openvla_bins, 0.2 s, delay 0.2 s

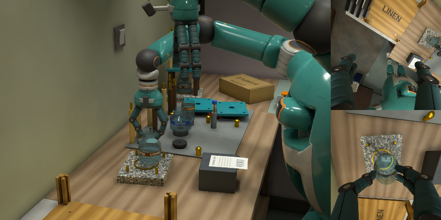R -51 72 1437, 1 94 34, 98 5 -17, 38, tips 0 -28 145, 12 27 146, -12 28 146. L 37 -96 943, 1 94 34, -16 -34 93, 126, tips 0 75 145, 12 -74 147, -12 -74 147. Base. Camera 703, -1 -94 -34

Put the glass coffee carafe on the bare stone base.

126 134 132 128 128 128 46 128 128 128 128 128 128 128 128 128 128 128 128 128 128 128 255 128 128 128 128 128 128 128 128 128 128 128 128
